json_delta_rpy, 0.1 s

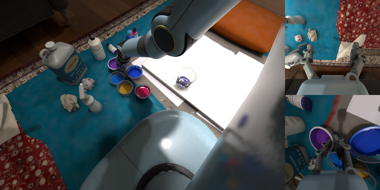R 572 -292 58, 41 -2 -91, -87 -32 -38, 3. L 538 242 344, -5 0 -100, 0 100 0, 104. Head -46 65. Camera 144 -43 666, 29 -30 -91, -72 -70 0

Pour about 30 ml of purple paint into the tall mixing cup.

{"right": {"position": {"x": -0.7, "y": 0.0, "z": -2.6}, "grip": 0.00}}
